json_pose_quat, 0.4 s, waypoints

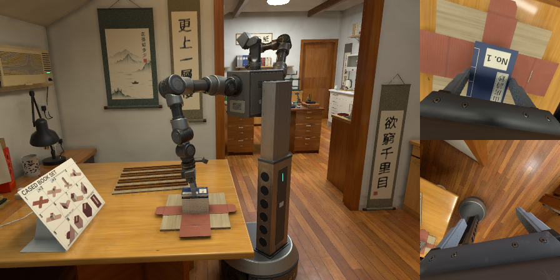R 416 -451 579, 0 0 -100, 0 -100 0, 110. L -53 615 120, -11 -13 -98, -75 67 0, 84. Base. Camera -1046 1444 706, 70 -67 -25, -69 -72 -2
{"right": {"position": [0.416, -0.451, 0.579], "rotation": [0.000, 1.000, 0.000, 0.000], "gripper": 0.110}, "left": {"position": [-0.053, 0.615, 0.120], "rotation": [0.079, 0.407, -0.909, 0.037], "gripper": 0.084}, "base": [0.000, 0.000, 0.000]}

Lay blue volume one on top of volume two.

{"right": {"position": [0.416, -0.452, 0.578]}, "left": {"position": [-0.056, 0.617, 0.111], "rotation": [0.079, 0.407, -0.909, 0.035], "gripper": 0.081}}
